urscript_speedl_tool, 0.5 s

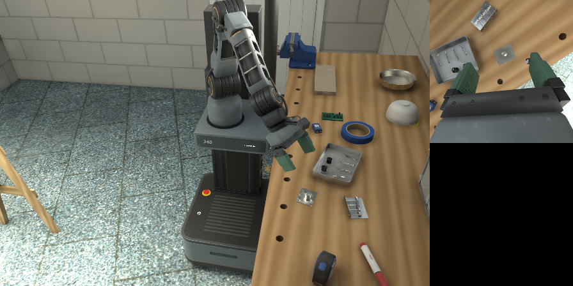R 199 682 815, 47 77 -43, -68 1 -73, 94. Camera 1699, -4 60 80, 100 6 0

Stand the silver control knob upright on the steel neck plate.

halt
